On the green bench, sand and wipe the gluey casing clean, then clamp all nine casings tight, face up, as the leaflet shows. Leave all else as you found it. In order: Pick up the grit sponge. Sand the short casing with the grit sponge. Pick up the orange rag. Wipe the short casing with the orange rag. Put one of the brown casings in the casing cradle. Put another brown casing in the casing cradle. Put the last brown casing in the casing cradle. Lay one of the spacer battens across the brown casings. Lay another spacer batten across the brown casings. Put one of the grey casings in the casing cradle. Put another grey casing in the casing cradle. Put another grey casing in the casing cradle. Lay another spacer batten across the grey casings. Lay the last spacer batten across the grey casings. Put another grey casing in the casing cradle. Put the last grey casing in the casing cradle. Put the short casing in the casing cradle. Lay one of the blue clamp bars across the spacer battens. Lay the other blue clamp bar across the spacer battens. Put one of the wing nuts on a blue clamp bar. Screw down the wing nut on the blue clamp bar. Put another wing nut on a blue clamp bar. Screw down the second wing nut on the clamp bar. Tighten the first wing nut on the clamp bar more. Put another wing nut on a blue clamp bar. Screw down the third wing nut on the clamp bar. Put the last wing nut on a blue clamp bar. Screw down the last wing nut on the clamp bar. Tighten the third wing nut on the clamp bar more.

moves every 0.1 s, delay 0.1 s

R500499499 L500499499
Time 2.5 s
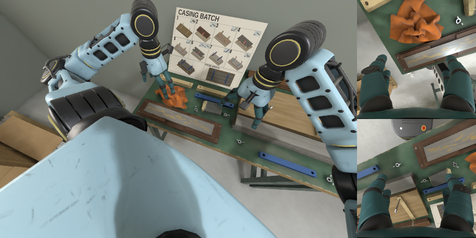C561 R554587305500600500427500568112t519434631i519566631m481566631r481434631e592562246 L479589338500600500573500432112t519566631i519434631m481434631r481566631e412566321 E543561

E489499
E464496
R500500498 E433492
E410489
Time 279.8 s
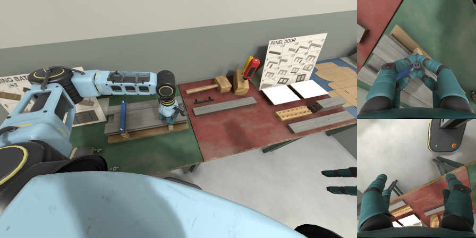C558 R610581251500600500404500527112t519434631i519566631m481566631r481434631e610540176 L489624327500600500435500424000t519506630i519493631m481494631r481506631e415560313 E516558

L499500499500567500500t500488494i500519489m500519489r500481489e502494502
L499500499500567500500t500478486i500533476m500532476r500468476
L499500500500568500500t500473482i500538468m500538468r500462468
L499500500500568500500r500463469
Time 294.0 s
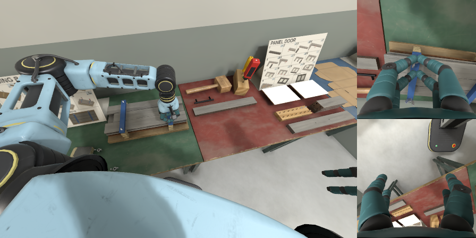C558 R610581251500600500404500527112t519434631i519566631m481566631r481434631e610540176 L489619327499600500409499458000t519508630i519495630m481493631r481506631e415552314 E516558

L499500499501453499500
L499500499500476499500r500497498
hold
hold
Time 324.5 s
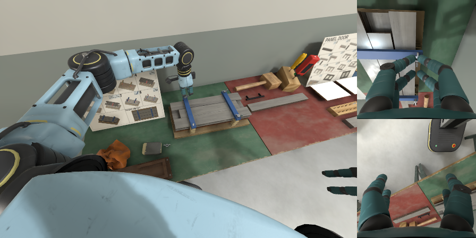C558 R610581251500600500404500527112t519434631i519566631m481566631r481434631e610540175 L511618364514599504478499597001t518509631i519492631m481492631r481508631e440554321 E516558

L511499491503500484500t500498500i500504499m500503499r500496499e479504497
L498507488t500496498i500507497m500506497r500493497
L487513489500500495500m500507497
L480511495
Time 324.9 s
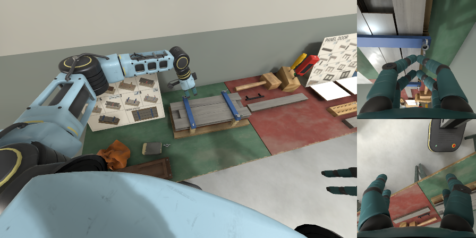C558 R610581251500600500404500527112t519434631i519566631m481566631r481434631e610540175 L517617361532595508477499597000t518507631i519494632m481493631r481506632e433556320 E516558

L479507504t500497499
L480503514
L485501522500500500500
L491501528i500506497m500506497
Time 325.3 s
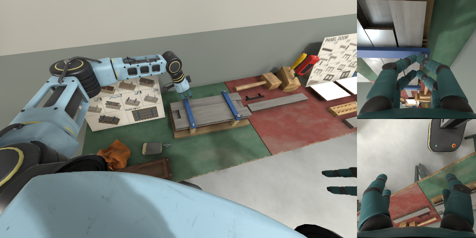C558 R610581251500600500404500527112t519434631i519566631m481566631r481434631e610540176 L511620362534594508478500597000t518506630i519494631m481494631r481506631e427557318 E516558

L500501528t500499499m500505497r500495497
L509500524t500499499m500505498
L516499514i500505498m500505498
L521499504r500495498
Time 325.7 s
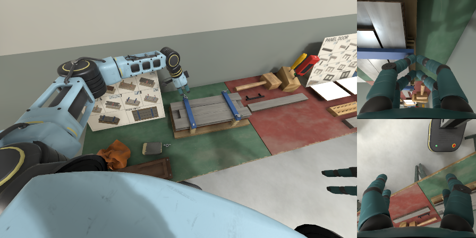C558 R610581251500600500404500527112t519434631i519566631m481566631r481434631e610540175 L510621371533594507478501597000t518506631i519494631m481494631r481506631e433558319 E516558

L522499492
L520500482
L514500475
L507500470m500504498r500495498e489495499
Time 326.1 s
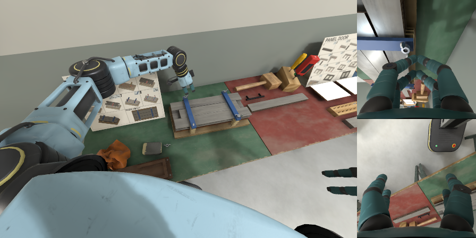C558 R610581251500600500404500527112t519434631i519566631m481566631r481434631e610540175 L517621371533594508478500597000t518508631i519496630m481494631r481506631e438558320 E516558

L498500470t500497499i500502499
L489500474
L481500483i500503498
L477500493t500493497i500508496m500511495r500489495
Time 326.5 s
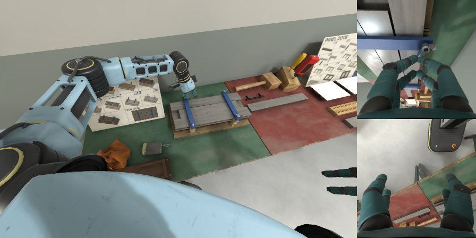C558 R610581251500600500404499527112t519434631i519566631m481566631r481434631e609540175 L517621361533594509477499597000t518508631i519496630m481493631r481506631e433557319 E516558

L477500505t501487494i500516491m500519490r500481490
L478501516t501486492i500519488m500522487r500478487
L483501525i500520488r500478487
L491501529t501487493
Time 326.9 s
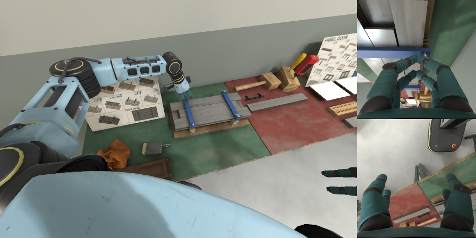C558 R610581251500600500404500527112t519434631i519566631m481566631r481434631e610540176 L511621362533594508478499597000t518506630i519496630m481495630r481505631e427557319 E516558

L501501528
L510500523t500490495i500517490m500517490r500482490
L517499514t500496498i500507496m500508496r500492496
L521499504t500499500i500502499m500503499r500497499
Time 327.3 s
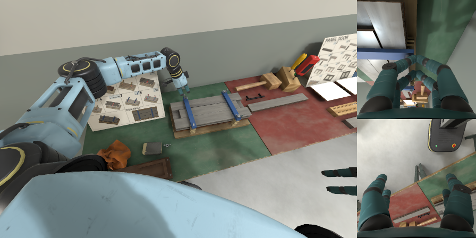C558 R610581251500600500404500527112t519434631i519566631m481566631r481434631e610540175 L510621371533594507478501597000t518506630i519495630m481495630r481505631e433558319 E516558

L521499493t500499500m500503498r500497498
L519499483t500499499m500503498r500497498e506496501
L514500474i500502499
L507500469t500498499
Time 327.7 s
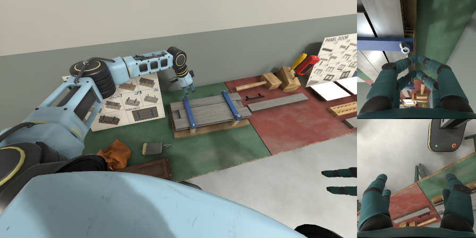C558 R610581251500600500404500527112t519434631i519566631m481566631r481434631e610540175 L517621371533594508478500597000t518508631i519496630m481493630r481506631e438558320 E516558

L498501470
L488500475t500498499
L481500485
L477500494t500493497i500508496m500510495r500489495
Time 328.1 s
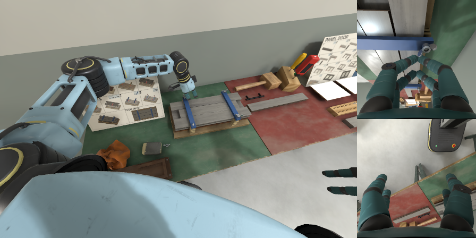C558 R610581251500600500404499527112t519434631i519566631m481566631r481434631e610540175 L517621361533594509477499597000t518509631i519496630m481493630r481506630e433557319 E516558

L476500505t501487493i500516490m500518489r500482489
L478501516t501487493i500518489m500520488r500480488
L483501525t501491496i500514492m500515492r500485491
L491501530t501499499i500504497m500505497r500495497
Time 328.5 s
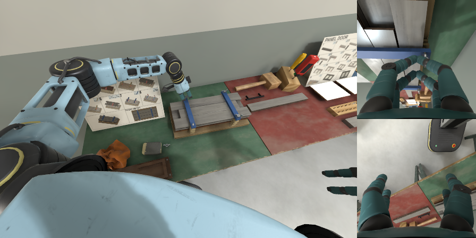C558 R610581251500600500404500527112t519434631i519566631m481566631r481434631e610540176 L510621362533594508478499597000t518506629i519496629m481494629r481505630e427557319 E516558

L501501529t500505503i500496502m500496502r500504502
L510500523t500505502i500496502
L517499513i500492502r500503501
L521499503t500499500m500500501r500501500e522498503
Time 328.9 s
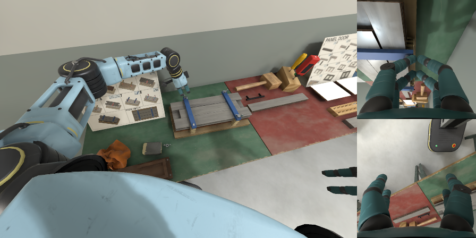C558 R610581251500600500404500527112t519434631i519566631m481566631r481434631e610540175 L510621371533594507478501597002t518510631i519492631m481492631r481508631e433558319 E516558

L522499492i500497500m500501500r500499500
L520499482i500497500m500498500r500502500
L515500474t500498500m500498500
L507501469t500497500r500502500
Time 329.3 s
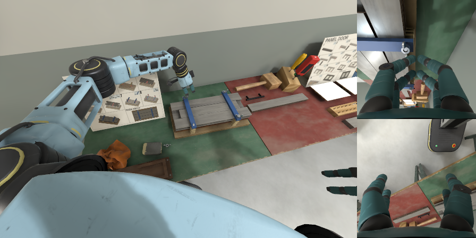C558 R610581251500600500404500527112t519434631i519566631m481566631r481434631e610540175 L517621371533594508478500598001t518509631i519492629m481491631r481508631e439558320 E516558

L497501470t500497500
L487500475t500497498i500505498m500508496r500492496
L481500485t500492495i500516493m500517492r500483492
L478500495t500486492i500522489m500522488r500478488
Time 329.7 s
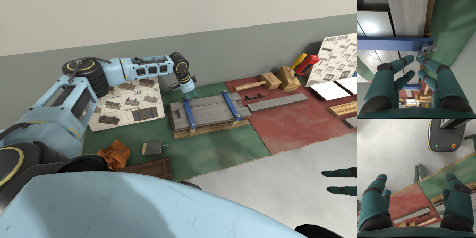C558 R610581251500600500404500527112t519434631i519566631m481566631r481434631e610540175 L517622361533594509477499597003t518508631i519488630m481491631r481509631e433558319 E516558

L478500506i500517491r500482490
L480500516t501492496i500512494m500514492r500486493
L484501519t501499500i500502499m500504498r500496498e501498501
L490501514t501503501i500498501m500499500r500501500
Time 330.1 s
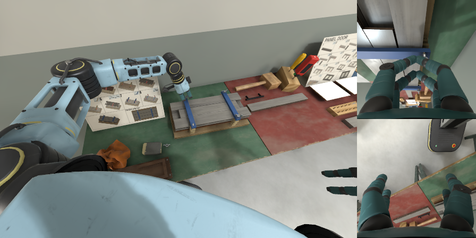C558 R610581251500600500404500527112t519434631i519566631m481566631r481434631e610540176 L511621362533594508478499597000t518504629i519494628m481494629r481505629e427558319 E516558

Li500498501
hold
Lt500497498i500507497m500508496r500492496
Lt500491495i500515492m500516491r500484491
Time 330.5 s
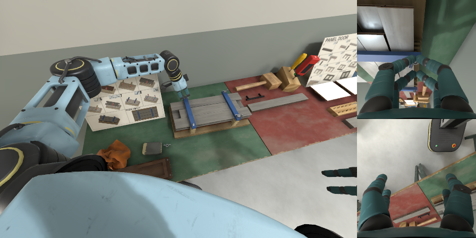C558 R610581251500600500404500527112t519434631i519566631m481566631r481434631e610540175 L509622365533594508478500597000t519506630i519491629m481493630r481507629e428557318 E516558

L500494499500500502500t500493496i500513493m500514493r500487493
L500486499499499506500t500501499i500503498m500503498r500497498
L499482494496493509500t500509502i500492502m500492502r500509502
L495486485493482508500t500512502i500488503m500488502r500513502
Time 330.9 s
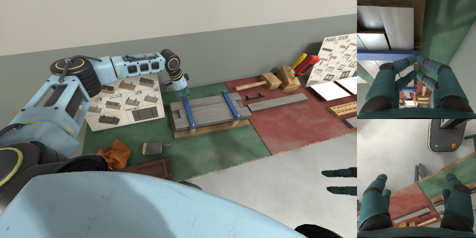C558 R610581251500600500404500527112t519434631i519566631m481566631r481434631e610540175 L509620365531595508477500597000t519506629i519494628m481494629r481506629e429556319 E516558

L491492474490469506500m500489502r500511502
L486497464488457505500t500505501i500494501m500493501
L484499458488449505500t500501501i500498501m500498501r500502501e483491496
L483500455488445505500
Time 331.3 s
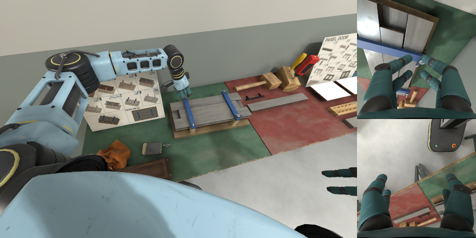C558 R610581251500600500404500527112t519434631i519566631m481566631r481434631e610540175 L506616358521598506448506585018t519517631i519484631m481483631r481517631e428553319 E516558

L482500454489444505500t500499500i500501500m500501500r500499500
L482500454490443505500i500501500
L482501454491443506500t500499500m500501500
L483502454492443506500t500499500m500501500r500499500e489499496
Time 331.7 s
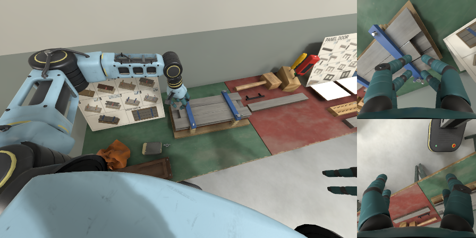C558 R610580251500600500404500527112t519434631i519566631m481566631r481434631e610540176 L501616343512599505407510534017t519517631i519484631m481483631r481517631e422550317 E516558

L483505455493443505500r500499500e492498497
L483509456494442504500t500499500i500501500m500501500r500498500
L483514457496442504500r500499500
L484517459497442503500
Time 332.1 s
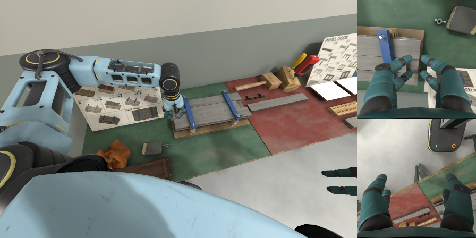C558 R610581251500600500404500527112t519434631i519566631m481566631r481434631e610540176 L495618328504600502406504467016t519516631i519484631m481484631r481516631e418550316 E516558

L485521460498442502500
L485525462498442500500
L485528463499443500500e489517493
L486530464499444499500e491519492
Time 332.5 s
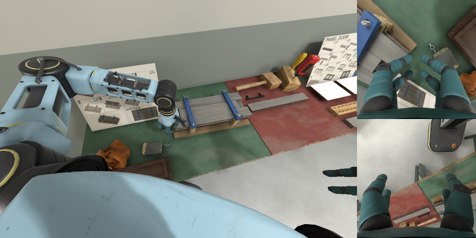C558 R610580251500600500404500527112t519434631i519566631m481566631r481434631e610540176 L490624314500600501449501414014t519515631i519485631m481485631r481515631e415554314 E516558

L488530470500454500500e495518494
L492530480500469500500e498517496
L495523490500484500500
L498514496
